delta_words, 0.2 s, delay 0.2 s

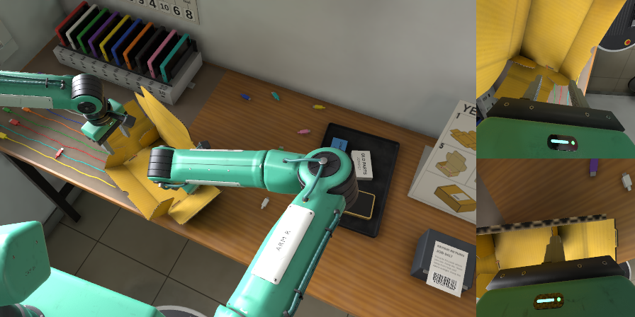R -159 969 518, 18 93 33, 71 11 -69, 0. L -365 910 606, 4 100 2, -55 4 -84, 56. Base. Camera 1044, -3 86 51, 100 4 0

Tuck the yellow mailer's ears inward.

R right 2 down 7 away 1 tipaway 0 open 1 L left 25 down 4 away 5 cw 13 tipleft 1 B500500500
